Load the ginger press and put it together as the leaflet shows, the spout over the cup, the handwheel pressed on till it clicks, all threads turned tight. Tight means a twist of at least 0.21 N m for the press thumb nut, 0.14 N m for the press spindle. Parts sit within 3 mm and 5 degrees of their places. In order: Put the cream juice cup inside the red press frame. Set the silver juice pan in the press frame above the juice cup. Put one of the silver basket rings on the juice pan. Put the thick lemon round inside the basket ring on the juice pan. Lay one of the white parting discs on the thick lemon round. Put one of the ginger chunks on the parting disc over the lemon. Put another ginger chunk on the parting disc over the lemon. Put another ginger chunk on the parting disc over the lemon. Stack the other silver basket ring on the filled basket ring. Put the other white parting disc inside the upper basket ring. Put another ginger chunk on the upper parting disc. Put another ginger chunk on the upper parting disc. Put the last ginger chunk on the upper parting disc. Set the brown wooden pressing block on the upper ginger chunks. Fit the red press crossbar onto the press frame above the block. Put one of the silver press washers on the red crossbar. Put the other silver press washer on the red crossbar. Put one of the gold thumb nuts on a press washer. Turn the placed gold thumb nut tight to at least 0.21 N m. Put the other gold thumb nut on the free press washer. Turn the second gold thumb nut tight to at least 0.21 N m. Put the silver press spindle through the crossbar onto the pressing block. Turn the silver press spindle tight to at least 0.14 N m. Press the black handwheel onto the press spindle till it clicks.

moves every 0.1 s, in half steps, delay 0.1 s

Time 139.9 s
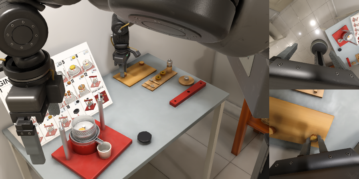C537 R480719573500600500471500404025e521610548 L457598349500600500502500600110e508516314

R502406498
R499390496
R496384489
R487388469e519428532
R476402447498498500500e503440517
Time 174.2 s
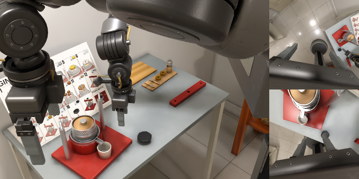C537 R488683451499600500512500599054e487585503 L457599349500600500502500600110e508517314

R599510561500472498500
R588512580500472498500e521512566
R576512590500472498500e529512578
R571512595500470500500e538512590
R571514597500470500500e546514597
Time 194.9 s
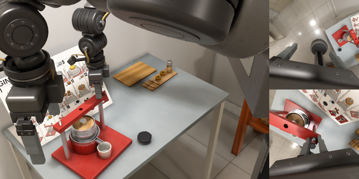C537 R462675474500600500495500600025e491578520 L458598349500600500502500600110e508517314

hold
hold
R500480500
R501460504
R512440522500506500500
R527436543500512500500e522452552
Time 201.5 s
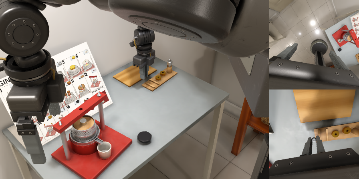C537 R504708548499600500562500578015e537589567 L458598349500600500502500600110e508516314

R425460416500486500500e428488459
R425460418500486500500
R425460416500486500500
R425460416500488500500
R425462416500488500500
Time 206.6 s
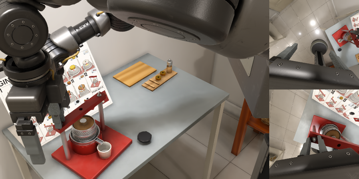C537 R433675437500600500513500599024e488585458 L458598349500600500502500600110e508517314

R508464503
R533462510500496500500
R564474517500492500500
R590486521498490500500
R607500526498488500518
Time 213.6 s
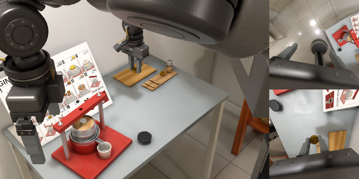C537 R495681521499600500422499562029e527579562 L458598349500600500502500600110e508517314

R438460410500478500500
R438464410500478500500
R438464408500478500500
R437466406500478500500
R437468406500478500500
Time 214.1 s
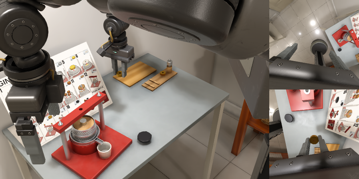C537 R479671500500600500412500547029e507574546 L457598349500600500502500600110e508517314

R437470408500478500500
R443476417500480502500
R453486429500484502500
R468498450
R481506470498496500500
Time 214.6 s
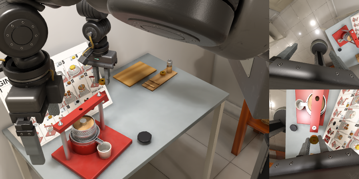C537 R465665479500600500405500531029e493571526 L457599349500600500502500600110e508517314

R492508486
R496504497
hold
R500500500
hold
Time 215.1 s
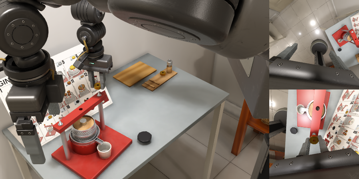C537 R462666475500600499404500529029e492572522 L458598349500600500502500600110e508517314

hold
R500502500
R502506502
R502510502
R502510500
R500510500
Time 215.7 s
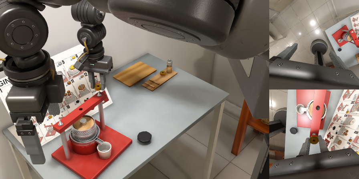C537 R462667475500600499404500529029e492573522 L458598349500600500502500600110e508517314

R500510500
R500512500
R500512500
R500512500
R502510500
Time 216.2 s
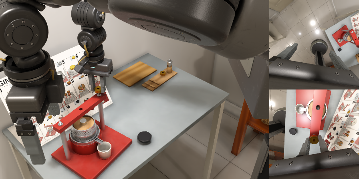C537 R462670475500600499404500529029e491575521 L458598349500600500502500600110e508517314

R502510500
R500510500
R500510500
hold
hold
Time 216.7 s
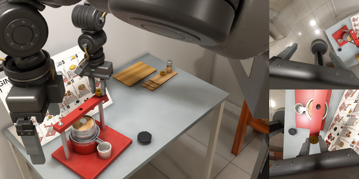C537 R462673475500600499404500529029e491577521 L458598349500600500502500600110e508517314

R502502500500546500490e500500500
R502502500500594500500
R500502500500620500500
R500502500500622500500
R500502500500624500500e500510498
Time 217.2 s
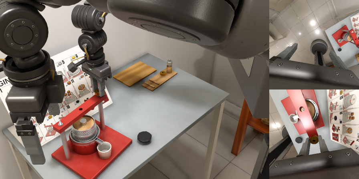C537 R462673475500600500437500578028e492578521 L458598349500600500502500600110e508517314

R500502500500626500500
R500502500500624498500e497494495
R500502500500624498500
R500502500500624500500e498494498
R500502500500624500500e500496500
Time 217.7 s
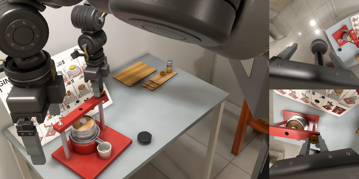C537 R462673474500600500536500593028e492580521 L458599349500600500502500600110e508517314

R500502502500624500500
R500502502500622500500e500500500
R502502502500622500500
R502502502500624500500e498498498
R502502502500624500500e498500498
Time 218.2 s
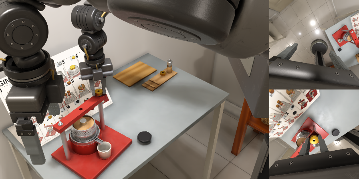C537 R462673474500600500599500516028e492579521 L458598349500600500502500600110e508516314

R502502502500624500500
R502502502500624500500e498500498
R502502502500622500500
R502502500500624500500e498494498
R502502500500624500500
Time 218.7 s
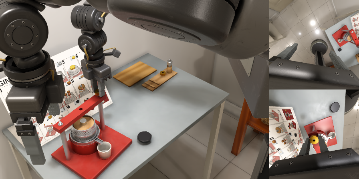C537 R462673474500600500563500423028e492580521 L458598349500600500502500600110e508517314

R502502500500624500500e502508500
R502502500498618500512
R502502500498588500500
R502502500500554500500
R500498500500524500500
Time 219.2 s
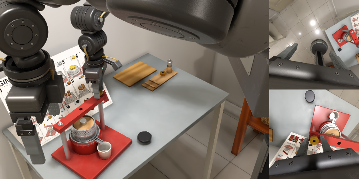C537 R462673475500600500478500402040e493582522 L458598349500600500502500600110e508516314

hold
hold
hold
hold
R500500500500454500500
R500500500500408500500e495478495
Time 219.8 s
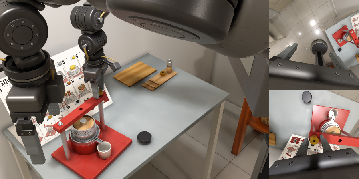C537 R462673475500600500473500404040e493583522 L458598349500600500502500600110e508516314

R500498500500380500500
R500498500500378500500
R500500500500378500500
R500500500500376500500e495472493
R500500500500376500500
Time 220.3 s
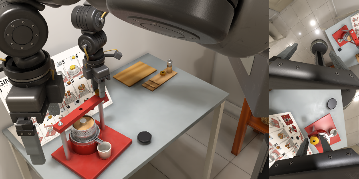C537 R462673475500600500566500425040e492578521 L458598349500600500502500600110e508516314

R500498500500376500500
R500500500500376500500
R500498500500376500500e494474489
R500500500500378500500
R500498500500376500500
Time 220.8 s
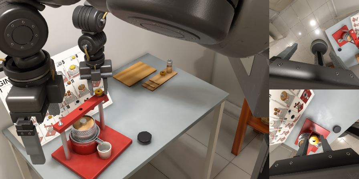C537 R462673475500600500598500520040e490572519 L458598349500600500502500600110e508516314

R502500500500378500500e494472487
R500500500500378500500
R500500500500378500500e497486493
R500500500500376500500
R500498500498376500500e501498504
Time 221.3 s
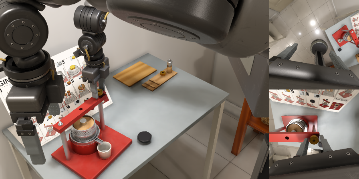C537 R462673475500600500532500595040e489566515 L458599349500600500502500600110e508516314

R500498500498376500500
R502500500500376500500e501504506
R502500500500376502500
R502500500500376500500e501506506
R500500502500376500500
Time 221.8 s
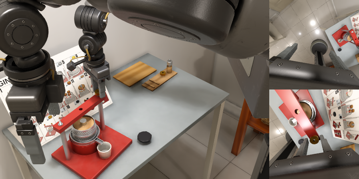C537 R463673475500600500434500575040e489566515 L458598349500600500502500600110e508517314

R500500500500378500500e501508504
R498500500500376500500
R500500500500376500500e501506504
R500498500500380500500
R502500500500394500500
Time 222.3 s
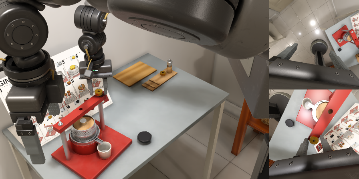C537 R462673475500600500402500481040e489566515 L457599349500600500502500600110e508517314

R500498500500416500500
R502500500500452500500
R500500500500480500500
hold
R500500500500500500478
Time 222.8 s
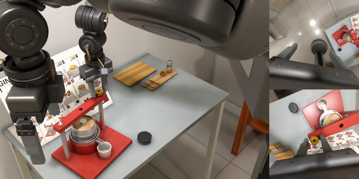C537 R462673475500600500423500437040e489564514 L458598349500600500502500600110e508517314

hold
hold
hold
hold
hold
hold
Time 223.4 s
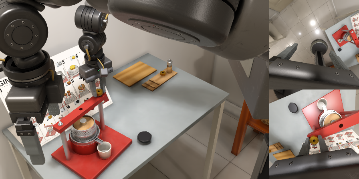C537 R462673475500600500423500437029e489564514 L457598349500600500502500600110e508517314

hold
R502500500500546500500
R502500500500594500500
R502500500500622500500
R502500500500624500500
R502500500500622500500
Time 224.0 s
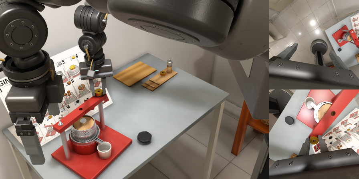C537 R462673475500600500400500491029e489567516 L457598349500600500502500600110e508517314

R502500500500624500500
R502500500500624500500
R502500500500624500500e503520507
R502500500500622500500
R502500500500624500500
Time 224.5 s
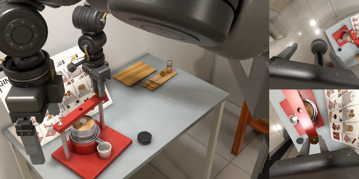C537 R462673475500600500442500582029e491574519 L457598349500600500502500600110e508517314

R502500500500624500500
R502500500500624500500
R502500500500622500500
R502500500500622500500e502508502
R502500500500624500500e500496500
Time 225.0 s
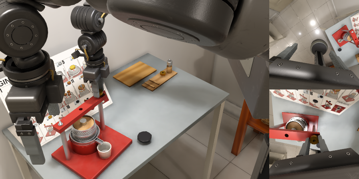C537 R462673475500600500542500591029e492580521 L457598349500600500502500600110e508517314

R502500500500624500500
R502500500500624500500e500498500
R502500500500622500500
R502500500500624500500e498494498
R502500500500624500500
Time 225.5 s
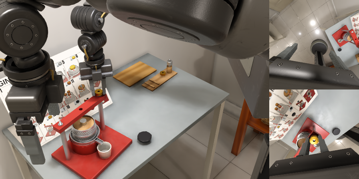C537 R462673475500600500600500509029e492580521 L457598349500600500502500600110e508517314

R502500500500622500500e500500500
R502500500500622500500e498498498
R502500500500622500500
R502500500500622500500e498498498
R502500500500624500500e498500498
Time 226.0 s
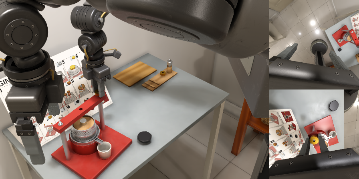C537 R462673475500600500558500419029e492580521 L457598349500600500502500600110e508516314

R502500500500618500512
R502500500500592500500
R502500500500560500500
R500500500500530500500
hold
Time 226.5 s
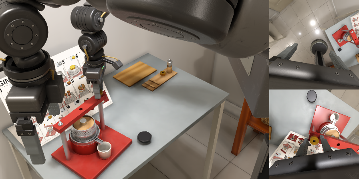C537 R463673475500600500485500401041e493582522 L458598349500600500502500600110e508517314

R500498500
hold
hold
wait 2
R500500500500454500500e495486495
R500500500500406500500
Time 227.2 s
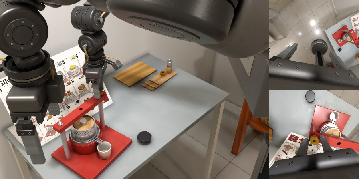C537 R463673475500600500483500401041e493583522 L458598349500600500502500600110e508516314

R500500500500378500500
R500500500500376500500
R500500500500376500500e493476491
R500500498500378500500
R500498500500376500500
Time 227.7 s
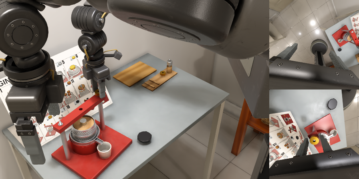C537 R462673475500600500568500426041e491578521 L458598349500600500502500600110e508517314

R500498500500378500500e495474491
R500498500500376500500
R502500500500376500500
R502500500500376500500e492470486
R500500500500376500500
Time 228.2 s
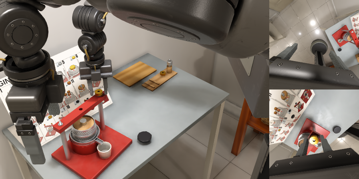C537 R462673475500600500598500521041e490572518 L458598349500600500502500600110e508517314

R498498500500376502500
R500500500500378500500
R502500500500378500500e498490498
R500500500500378500500e500500502
R500500502500378500500e501504506
